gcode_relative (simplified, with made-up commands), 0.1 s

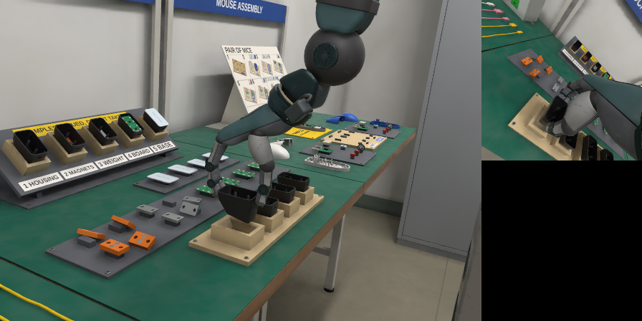R 73 -453 83, 0 0 -100, 0 -100 0, 53, tips 15 11 125, 24 79 126, 6 78 125. Base. Camera 630 -169 310, -86 -44 -28, -47 88 8

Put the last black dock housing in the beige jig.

G91 G1 X0.0 Y-0.1 Z-6.1 A0.0 B0.0 C0.0 S38.2
